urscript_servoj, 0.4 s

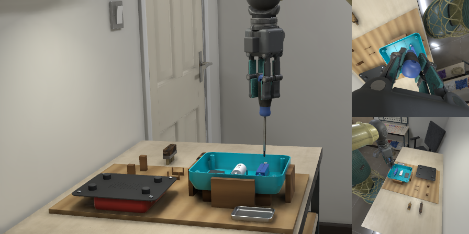R joints 140 30 67 118 -49 -77 27, 537 -3 1113, 0 0 -100, -74 67 0, 31. Torso joints 527. Base. Camera 394 1362 1339, 25 -95 -20, -97 -25 -4
servoj([2.4447, 0.5228, 1.1751, 2.0538, -0.8608, -1.3495, 0.4639])
rq_move(185)
set_torso([0.527])
set_base([0.000, 0.000, 0.0000])

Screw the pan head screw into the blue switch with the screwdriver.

servoj([2.2935, 0.5650, 1.3494, 2.0519, -0.9482, -1.4677, -0.3660])
rq_move(254)
